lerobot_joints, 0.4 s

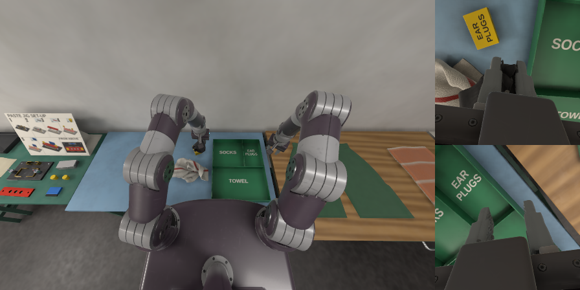R joints 18 31 27 98 0 14 16, 460 -317 171, 16 -5 -99, -54 -84 -5, 41. L joints -12 44 19 85 -4 21 11, 532 90 156, 19 -1 -98, -9 -100 -1, 18. Torso joints 791. Base. Head 0 56. Camera 15 -2 876, 56 0 -83, 0 -100 0
{"right_j1.pos": 17.7, "right_j2.pos": 31.4, "right_j3.pos": 26.6, "right_j4.pos": 97.6, "right_j5.pos": 0.0, "right_j6.pos": 14.4, "right_j7.pos": 15.5, "right_grip.pos": 44, "left_j1.pos": -12.4, "left_j2.pos": 44.1, "left_j3.pos": 19.0, "left_j4.pos": 85.5, "left_j5.pos": -4.4, "left_j6.pos": 20.8, "left_j7.pos": 11.1, "left_grip.pos": 19, "t1.pos": 791.5, "forward.pos": 0.0, "left.pos": 0.0, "turn_left.pos": 0.0, "pan.pos": 0.0, "tilt.pos": 55.6}

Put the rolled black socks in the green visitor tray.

{"right_j1.pos": 17.7, "right_j2.pos": 31.4, "right_j3.pos": 26.6, "right_j4.pos": 97.6, "right_j5.pos": 0.2, "right_j6.pos": 14.4, "right_j7.pos": 15.4, "right_grip.pos": 44, "left_j1.pos": -24.2, "left_j2.pos": 47.6, "left_j3.pos": 18.1, "left_j4.pos": 80.5, "left_j5.pos": -6.7, "left_j6.pos": 22.5, "left_j7.pos": 19.1, "left_grip.pos": 9, "t1.pos": 791.5, "forward.pos": 0.0, "left.pos": 0.1, "turn_left.pos": 0.0, "pan.pos": 0.1, "tilt.pos": 55.7}
